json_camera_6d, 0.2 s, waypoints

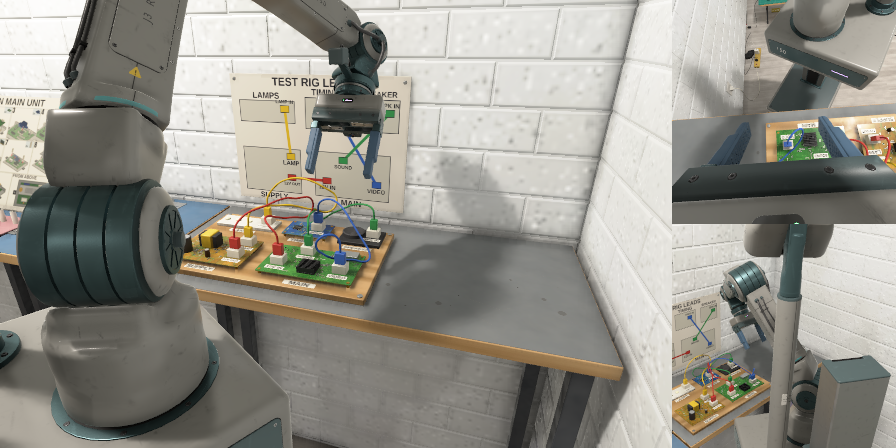R 4 -90 684, -18 95 -25, -95 -11 28, 85. Base. Camera 1204, -1 -92 -40
{"arm": {"position": [0.004, -0.090, 0.684], "rotation": [-0.235, -0.289, -0.928, -0.954, -0.112, 0.277], "gripper": 0.085}, "base": [0.000, 0.000, 0.000]}

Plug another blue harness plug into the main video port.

{"done": true}
